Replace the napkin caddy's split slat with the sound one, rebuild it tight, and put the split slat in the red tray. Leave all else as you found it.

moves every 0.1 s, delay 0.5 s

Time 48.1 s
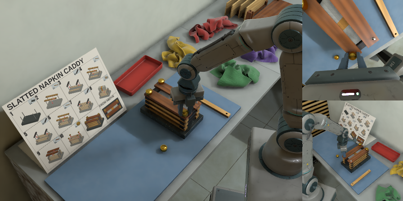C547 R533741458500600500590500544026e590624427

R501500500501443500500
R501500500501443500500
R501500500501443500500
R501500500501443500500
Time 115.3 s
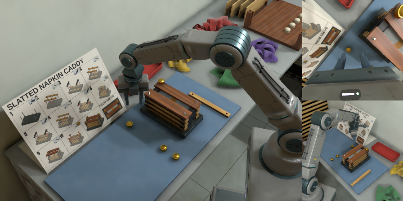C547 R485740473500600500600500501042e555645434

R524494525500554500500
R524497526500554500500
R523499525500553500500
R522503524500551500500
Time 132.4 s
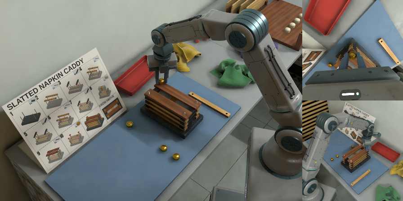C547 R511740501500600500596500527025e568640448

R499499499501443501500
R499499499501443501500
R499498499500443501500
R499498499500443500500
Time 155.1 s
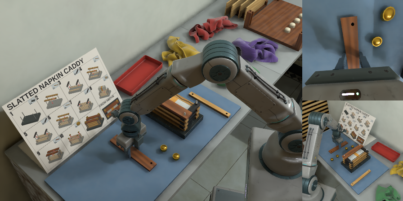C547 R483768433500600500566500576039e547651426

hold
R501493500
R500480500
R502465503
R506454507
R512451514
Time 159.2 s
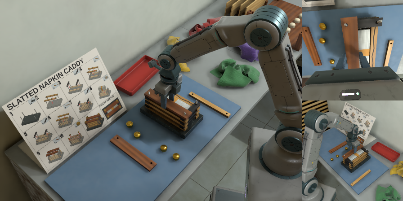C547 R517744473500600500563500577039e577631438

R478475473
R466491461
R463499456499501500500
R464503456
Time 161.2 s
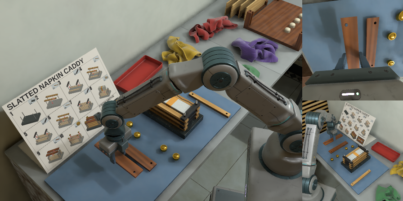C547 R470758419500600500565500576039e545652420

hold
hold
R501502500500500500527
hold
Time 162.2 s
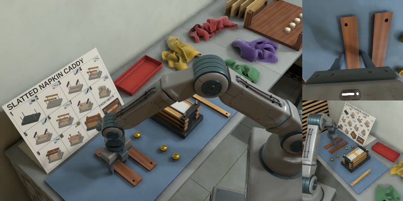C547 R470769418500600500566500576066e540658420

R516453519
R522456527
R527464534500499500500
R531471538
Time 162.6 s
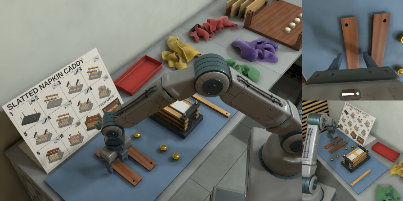C547 R470764418500600500565500576066e543654420

R534478541
R535483542
R536487543501499499500
R536491544
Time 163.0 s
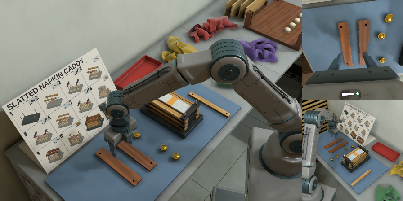C547 R476747425499600500566501575066e552645423

R537493544
R537495545
R537497545
R536499544500499500500
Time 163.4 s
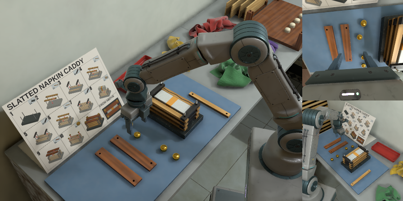C547 R490737442499600499565501576066e566635428

R533501540
R528503533
R519506522
R508508511
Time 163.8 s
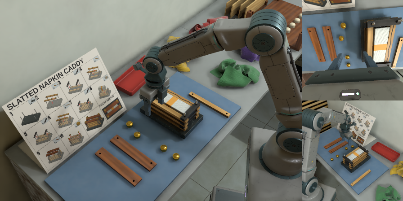C547 R508733463500600500564500577066e578630434

R502508503
hold
hold
hold
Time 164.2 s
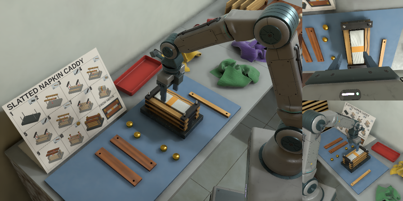C547 R521734478499600499563501577066e583628438

R500508499
R500516499
R501521499
R500521500
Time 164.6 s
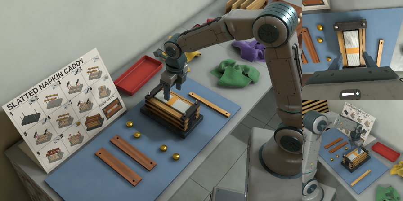C547 R522737480500600500563501577066e582629439

R500517500
R500512500
R500506500
hold
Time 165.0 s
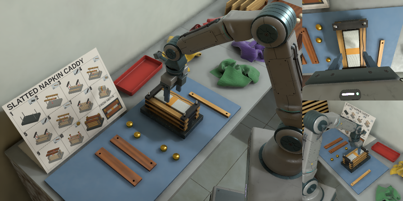C547 R522741479500600500563500577066e580630440

hold
R500500500500500500495
hold
R500500500500500500495
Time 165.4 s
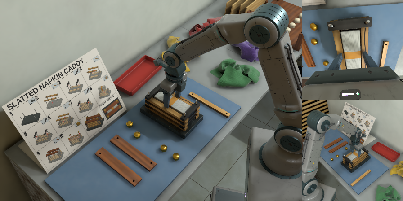C547 R522747479500600500563500577066e577632442

hold
R500500500500500500495
hold
R500500500500500500495
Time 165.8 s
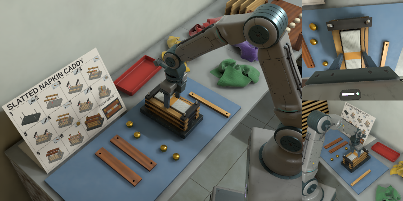C547 R522747479500600500563500577061e577632442

hold
R500500500500500500495
hold
R500500500500500500495
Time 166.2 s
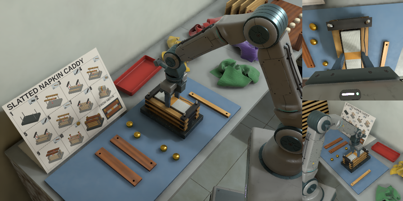C547 R522747479500600500563500577052e577632442

hold
R500500500500500500495
hold
R500499500500500500495
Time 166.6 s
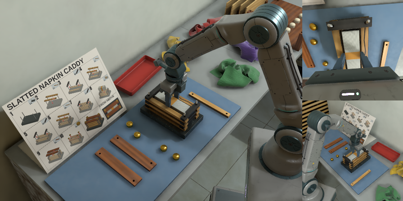C547 R522747479500600500563500577046e577632442

R500489500
R500477500
R500463500
R500454500500500500495
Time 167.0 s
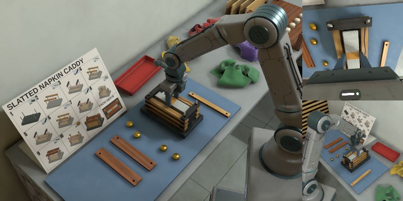C547 R522747479500600500563500577042e577632442

R500448501
R498449497
R486465483500500499505
R472483467
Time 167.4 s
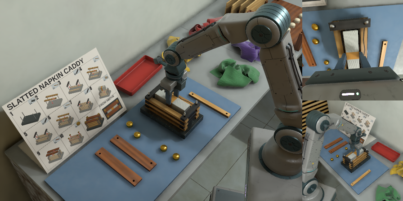C547 R522743479500600500563500577040e579631440

R464496459
R464500457
R465501457
R465502457499501501500
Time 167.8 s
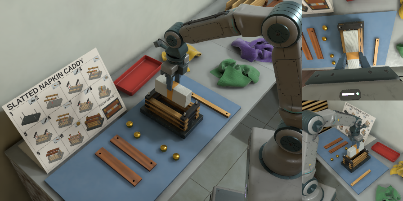C547 R522722479499600500564500577039e588626435

R464503457
R464504458
R464505458
R465507458e473514494
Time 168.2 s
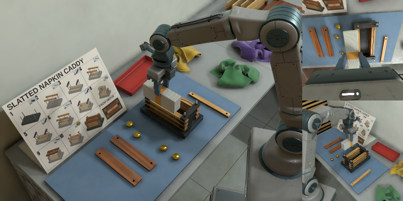C547 R509718464501600501564499577039e583627431

R466509458
R466511459500501500500
R465514459
R466517460
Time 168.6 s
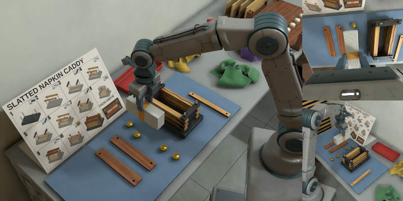C547 R491719444500600500564500577039e571632427

R468521462
R470526464
R473534467499501501500
R477539473
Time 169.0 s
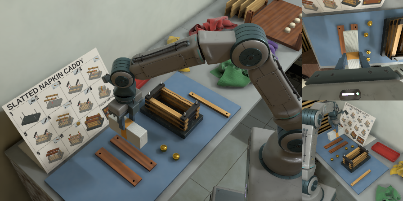C547 R478723428500600500565499576039e561638424

R484542481
R491541489
R496532496
R499521500
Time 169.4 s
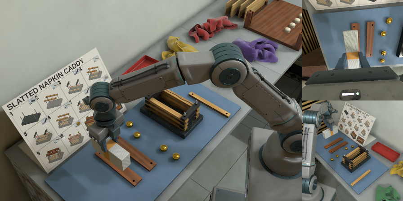C547 R464732412501600501565499576039e548649418

R500510500
R500503500
hold
hold
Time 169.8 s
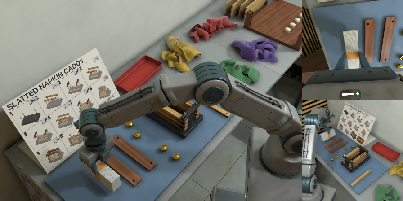C547 R457749403500600500566500575039e539660413

R500502500500500500523
hold
hold
hold
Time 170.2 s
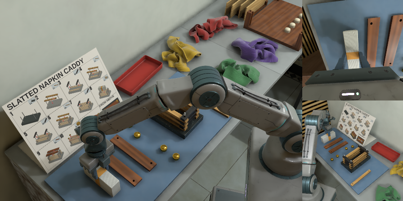C547 R456754403500600500566500576039e537663413

R501492502500499500500
R502480503500496500500
R506470512500489500500
R513467526500482500500
R520471538500478500500
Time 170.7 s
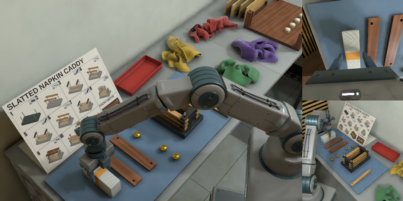C547 R456755403500600500566500576062e537663413

R524477545500476500500
R525483548500476500500
R526488550500476500500
R526491550501476500500
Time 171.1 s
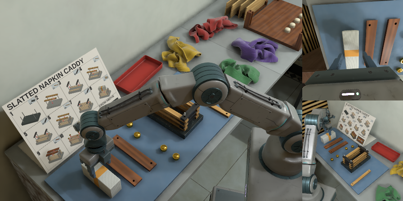C547 R457748405500600500560500580062e539659414

R527492550501476500500
R527494550500476500500
R527495551500476500500
R526497552501476500500
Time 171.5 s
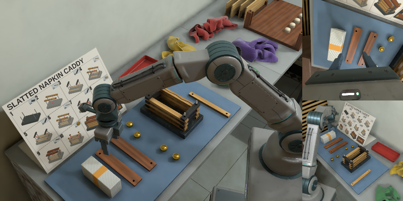C547 R467738423500600500530500596062e549648425

R526497551501475500500e520495527
R527498551500475500500
R527498551500476500500
R527499550501476500500
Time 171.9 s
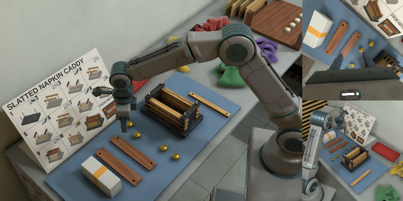C547 R479734444500600500494500600062e559642436

R526500550501476500500
R524502547501478500500
R521504540500481500500
R514506527500487500500
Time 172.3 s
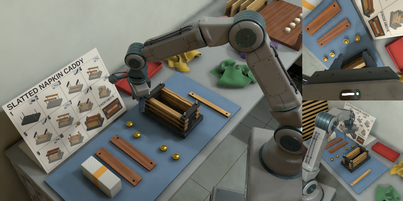C547 R492733468499600500455500590062e570639450

R507508512500494500500
R501507502
hold
R500501500
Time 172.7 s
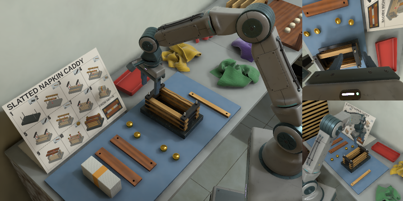C547 R501733486500600500431500572062e576639456

hold
hold
hold
R500512500500499500474
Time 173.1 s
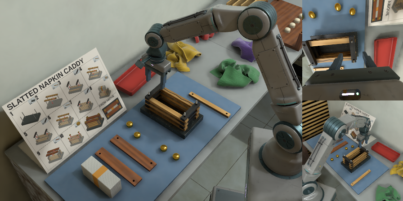C547 R505736493500600499423500563062e578640460

R499523501
R499526501
R500520500
R501511499501500500500
hold
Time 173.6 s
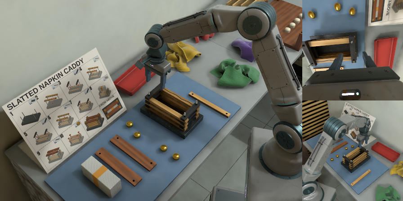C547 R505737493499600500423500564062e577641461

hold
hold
R500500501500500500464
hold
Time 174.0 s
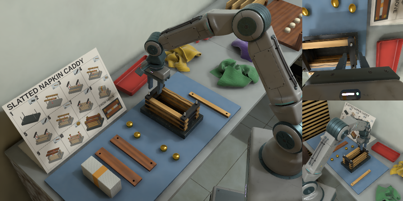C547 R505746493500600500422500563036e574644463

R500500500
hold
R500498500
R500490500
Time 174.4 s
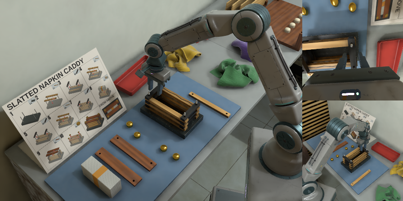C547 R505747493500600500422500563036e574644463

R500479500
R500465500
R502459503
R513469515
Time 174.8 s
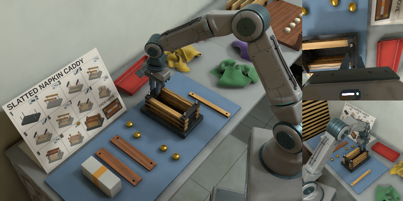C547 R505747493500600500422500563019e574644463

R526484529500501500500
R533495539
R534501540
R532511537500501499500
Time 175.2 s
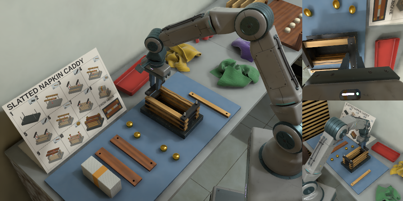C547 R505738493500600500422499563019e577641461

R529523534
R523536526500501500500
R516544519
R511549512501501500500
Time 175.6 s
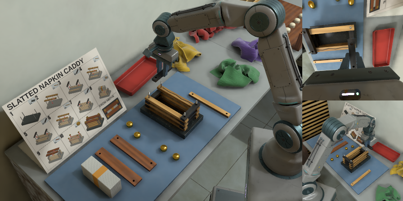C547 R514730504499600500423499564019e584638461

R507550508
R503547504500501500500
R502541502
R501531500
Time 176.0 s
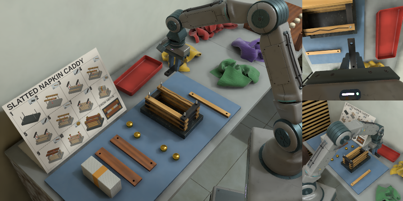C547 R527741518500600500424500565019e587643471

R500520500
R500509500
R500503500
hold
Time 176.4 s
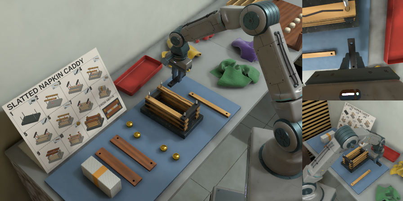C547 R530761521500600500425501566019e583651478

hold
R500501500500500500517
hold
hold
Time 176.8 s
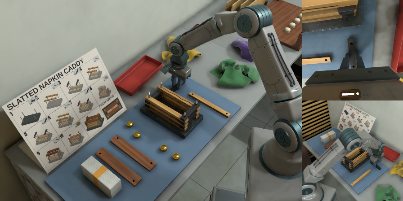C547 R530769522500600500424500566019e581653480

hold
R500493500
R500482499
R501469497
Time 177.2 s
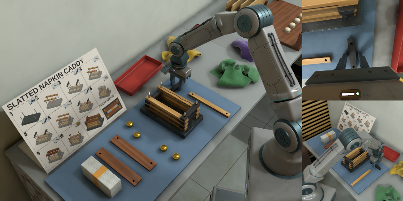C547 R530769522500600500424500566036e581653480

R501459493
R502455486500499500500
R504455477
R506460468
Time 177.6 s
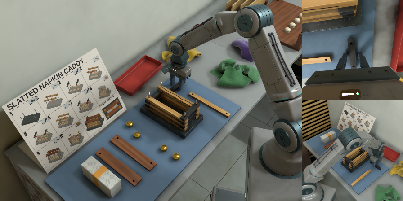C547 R530767522500600500424500566036e582653479

R507467461
R507475455500499500500
R508481452
R508486450499499499500
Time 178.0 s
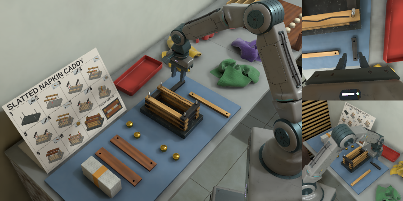C547 R530750517500600500424500565036e586644472

R509490450499499499500
R509494449
R509496449
R508500455499499500500
